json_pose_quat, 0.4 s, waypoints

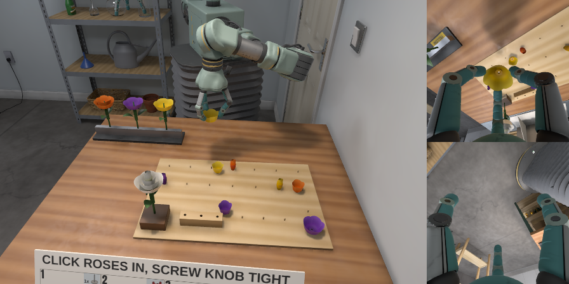R 348 -399 343, 0 0 -100, 0 100 0, 142, tips 0 -82 147, 71 41 147, -71 41 147. L 228 545 209, 4 -2 -100, -90 44 -4, 49, tips 0 31 147, 28 -16 146, -29 -17 146. Base. Camera 492 1307 672, -28 -76 -58, -94 34 0
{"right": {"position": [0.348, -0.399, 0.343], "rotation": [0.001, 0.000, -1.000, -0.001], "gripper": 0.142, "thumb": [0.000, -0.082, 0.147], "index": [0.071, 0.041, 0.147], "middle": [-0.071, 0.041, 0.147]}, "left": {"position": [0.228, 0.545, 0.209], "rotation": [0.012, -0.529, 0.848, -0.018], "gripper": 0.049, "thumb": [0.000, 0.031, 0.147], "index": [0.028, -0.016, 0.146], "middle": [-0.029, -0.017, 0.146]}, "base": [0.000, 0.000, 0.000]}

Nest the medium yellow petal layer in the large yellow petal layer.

{"right": {"rotation": [0.000, 0.000, -1.000, -0.001]}, "left": {"position": [0.330, 0.394, 0.226], "rotation": [0.012, -0.439, 0.898, -0.023], "gripper": 0.034, "thumb": [0.000, 0.027, 0.145], "index": [0.023, -0.014, 0.145], "middle": [-0.026, -0.015, 0.145]}}
